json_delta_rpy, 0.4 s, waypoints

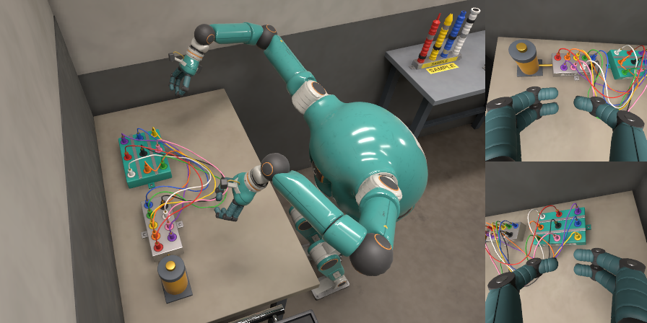R 561 -406 217, 60 23 -77, 8 -97 -23, 20, tips 0 -19 129, 12 18 131, -12 18 131. L 558 116 219, 59 -25 -77, -18 -97 17, 20, tips 0 19 130, 12 -19 131, -12 -18 130. Base. Camera 708 741 1162, -22 -61 -76, -94 33 0

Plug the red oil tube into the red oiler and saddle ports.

{"right": {"position": {"x": -37.9, "y": -15.6, "z": -16.1}, "rotation": {"roll": 0.1, "pitch": 0.4, "yaw": 0.2}, "thumb": {"thumb_x": 0.0, "thumb_y": 0.1, "thumb_z": 0.0}, "index": {"index_x": 0.0, "index_y": -0.1, "index_z": 0.1}, "middle": {"middle_x": 0.0, "middle_y": -0.1, "middle_z": 0.1}}, "left": {"position": {"x": -31.6, "y": 6.6, "z": -14.7}, "rotation": {"roll": 0.0, "pitch": 0.4, "yaw": -0.1}, "thumb": {"thumb_x": 0.0, "thumb_y": 0.1, "thumb_z": 0.0}, "index": {"index_x": 0.0, "index_y": 0.1, "index_z": 0.0}, "middle": {"middle_x": 0.0, "middle_y": -0.3, "middle_z": 0.1}}}
